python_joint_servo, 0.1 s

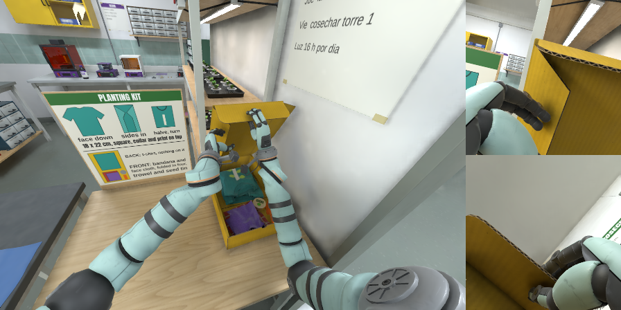R joints 23 12 17 112 -20 22 22, 533 -313 1211, 94 3 34, -34 6 94, 0, tips 13 40 103, 18 51 103, 4 50 104. L joints 66 -5 -45 80 -7 -55 130, 550 -246 1132, 41 -86 -29, -86 -27 -43, 45, tips 13 -11 104, 17 -68 106, 4 -68 105. Torso joints 259. Base. Head -27 30. Camera 131 -43 1402, 71 -39 -58, -45 -89 5
right.servo_j([0.400, 0.211, 0.298, 1.947, -0.347, 0.381, 0.376])
right.gripper.move(0.000)
right.move_thumb(0.013, 0.040, 0.103)
right.move_index(0.018, 0.051, 0.103)
right.move_middle(0.004, 0.050, 0.104)
left.servo_j([1.154, -0.079, -0.778, 1.400, -0.130, -0.964, 2.274])
left.gripper.move(0.045)
left.move_thumb(0.013, -0.011, 0.104)
left.move_index(0.017, -0.068, 0.106)
left.move_middle(0.004, -0.068, 0.105)
torso.move(0.259)
base.move(0.000, 0.000, 0.000)
head.move(-0.469, 0.525)

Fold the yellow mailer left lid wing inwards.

right.servo_j([0.398, 0.208, 0.297, 1.946, -0.348, 0.384, 0.374])
right.move_thumb(0.016, 0.056, 0.095)
right.move_index(0.018, 0.043, 0.100)
right.move_middle(0.004, 0.037, 0.097)
left.servo_j([1.177, -0.098, -0.780, 1.360, -0.148, -0.974, 2.312])
left.gripper.move(0.046)
left.move_index(0.019, -0.071, 0.106)
left.move_middle(0.004, -0.067, 0.105)
